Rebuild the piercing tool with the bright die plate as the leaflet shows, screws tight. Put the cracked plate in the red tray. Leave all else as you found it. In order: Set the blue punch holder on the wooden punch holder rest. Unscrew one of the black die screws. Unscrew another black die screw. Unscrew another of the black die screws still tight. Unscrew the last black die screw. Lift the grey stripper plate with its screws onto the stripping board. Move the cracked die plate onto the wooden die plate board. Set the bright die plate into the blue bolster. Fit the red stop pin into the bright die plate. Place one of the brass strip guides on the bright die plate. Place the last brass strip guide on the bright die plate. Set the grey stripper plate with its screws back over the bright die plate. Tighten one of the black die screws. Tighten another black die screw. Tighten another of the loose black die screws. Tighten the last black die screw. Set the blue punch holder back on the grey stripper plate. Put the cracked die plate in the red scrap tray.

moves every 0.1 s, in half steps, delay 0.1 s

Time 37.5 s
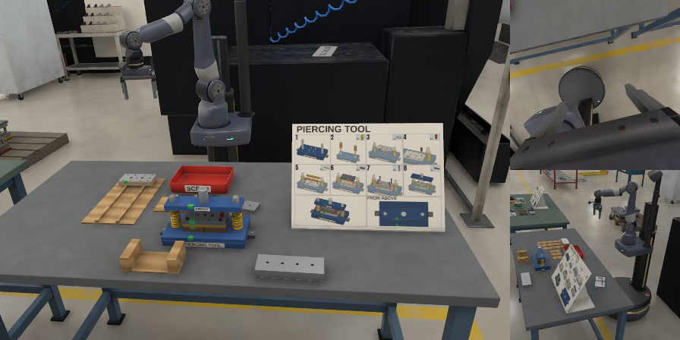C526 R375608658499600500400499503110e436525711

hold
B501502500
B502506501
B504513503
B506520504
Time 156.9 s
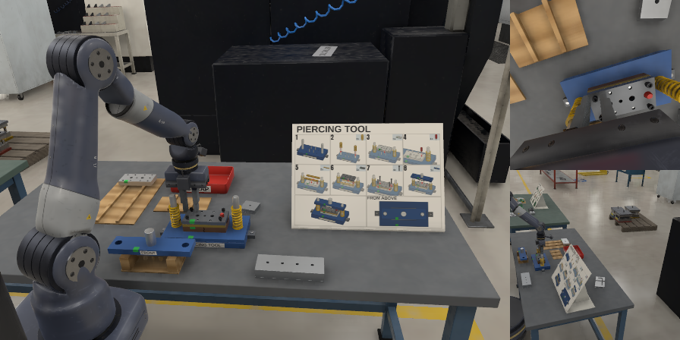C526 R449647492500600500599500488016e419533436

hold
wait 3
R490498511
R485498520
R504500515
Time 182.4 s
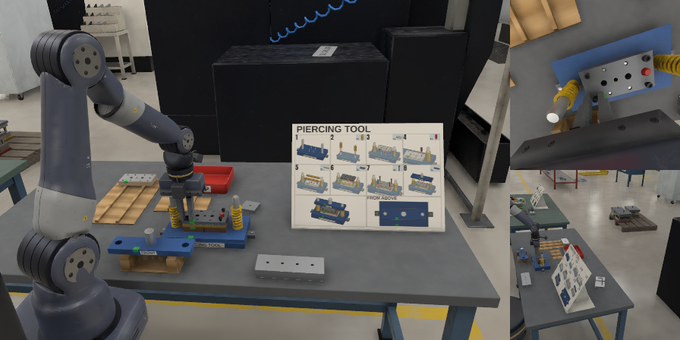C526 R447647481501600500599500488014e416530429

R506500515
R522500503
R521500479
R508498461
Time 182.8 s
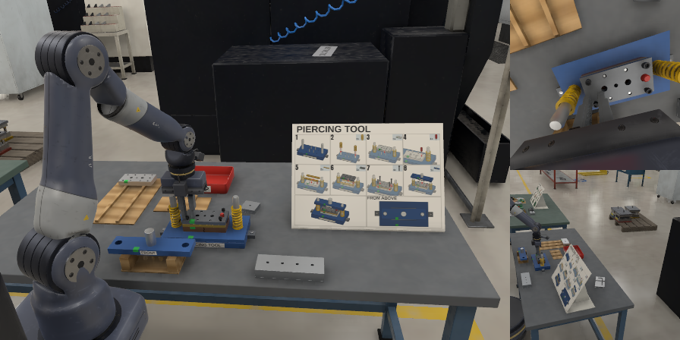C526 R449647483500600500599500488017e417530430

R491498466
R475500488
R477500517
R492500537
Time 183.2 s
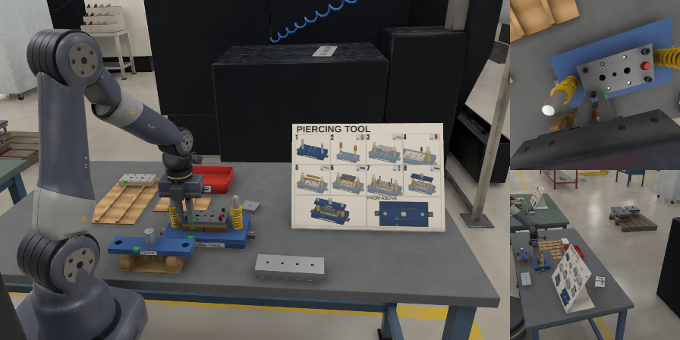C526 R446647479501600501599499488018e416529428

R511500534
R525500512
R521500481
R508498461
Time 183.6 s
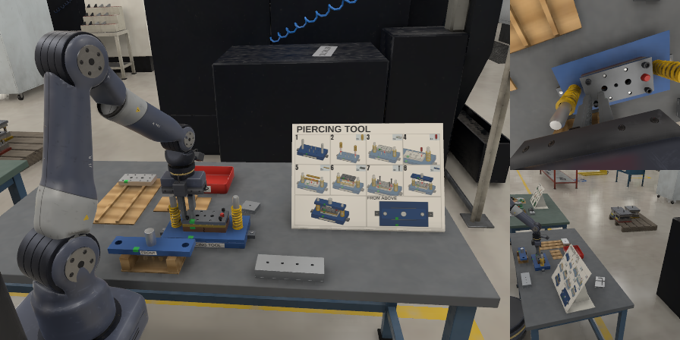C526 R449647483500600500599500488017e417530430

R491498466
R474500484
R477500517
R492500537
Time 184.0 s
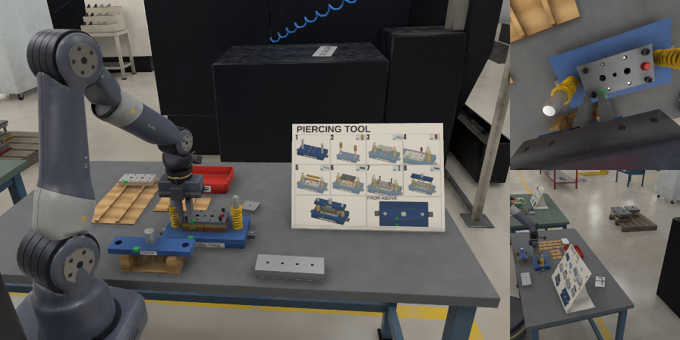C526 R446647479501600501599499488018e416529428

R510500530
R525500508
R523500479
R508498461
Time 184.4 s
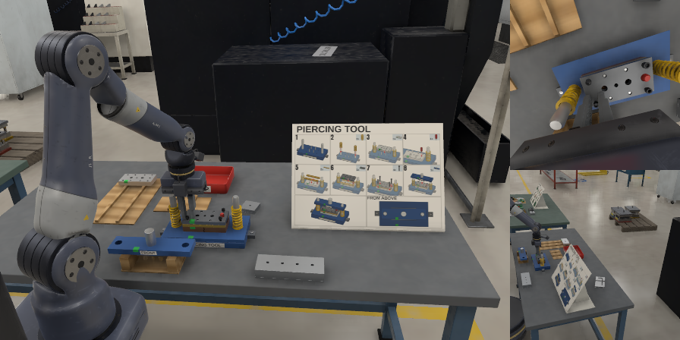C526 R449647483500600500599500488018e417530430

R489498466
R475498488
R477500517
R492500537
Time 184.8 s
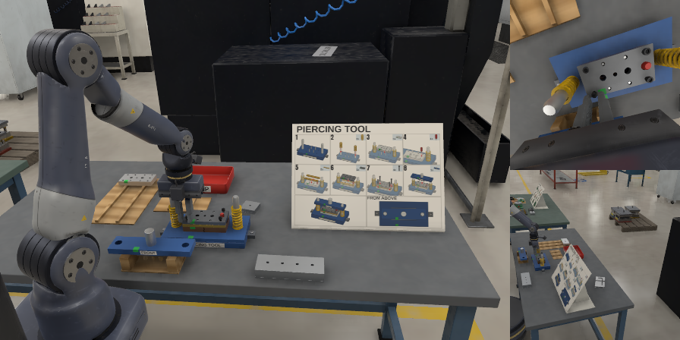C526 R446647479501600501599499488017e416529428

R511500532
R525500508
R521500479
R508498461
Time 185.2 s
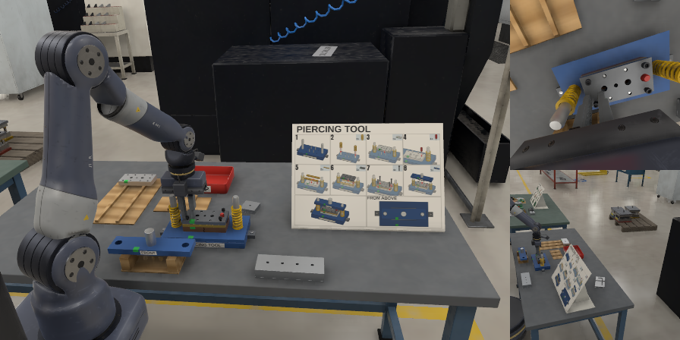C526 R449647483500600500599500488017e417530430

R491498468
R475500488
R477500519
R490500539500500500504
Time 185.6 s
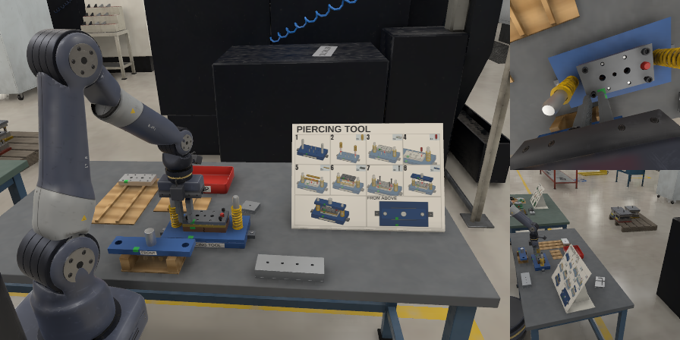C526 R446647479501600501599499488018e416529428

R502500531
R508500511
R512498500500500502500
R506498499
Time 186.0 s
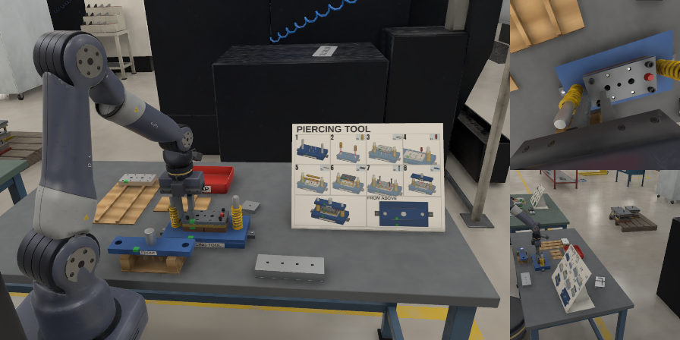C526 R447647484501600500599499488020e417530431

hold
hold
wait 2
R500478500
R500460502
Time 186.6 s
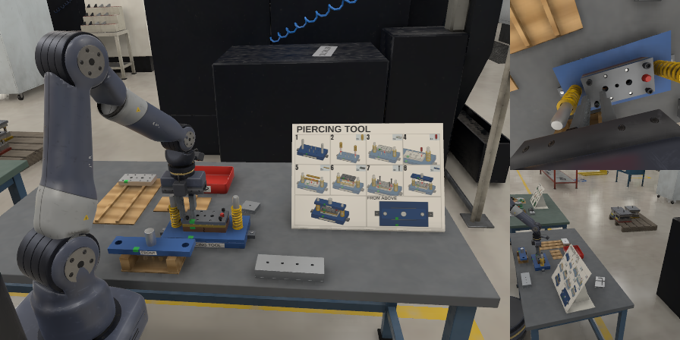C526 R448645484500600500599500488020e417530430

R501464508
R503482519
R505506535
R504524541
